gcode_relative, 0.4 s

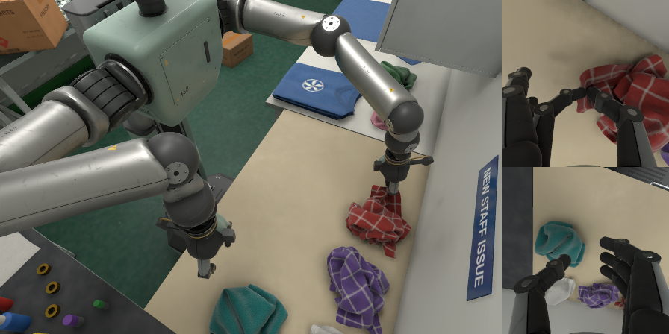R 403 -349 1004, 2 -1 -100, -34 94 -1, 40, tips 0 -30 145, 23 28 147, 0 28 147, -23 29 147. L 722 125 855, 19 13 -97, 40 -92 -4, 0, tips 0 11 143, 23 -79 145, 0 -6 143, -23 -78 145. Base. Camera 590 -464 1592, -32 49 -81, 87 49 -4

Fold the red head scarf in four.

T1 G91 G1 X0.0 Y0.0 Z0.0 A0.0 B0.0 C0.0 S40.2
T2 G91 G1 X-19.0 Y2.0 Z47.7 A-0.1 B3.0 C13.2 S0.0
T2 M100 (thumb) 0.0 5.5 3.9
T2 M100 (index) 0.0 1.5 0.5
T2 M100 (middle) 0.0 -8.7 7.0
T2 M100 (ring) 0.0 1.5 0.6
